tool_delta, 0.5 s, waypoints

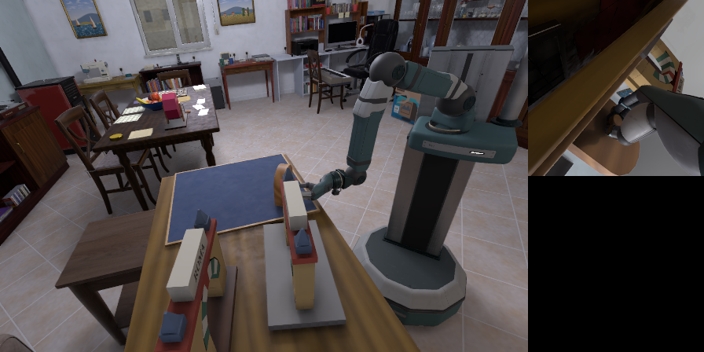R 54 530 751, -95 -3 32, -32 -1 -95, 4, tips 15 37 123, 24 58 125, 6 55 123. Base. Camera 589, -5 53 85, 100 9 0

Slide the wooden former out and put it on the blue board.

R508500500500501500496t502515494i498489496m500495497 B500500500
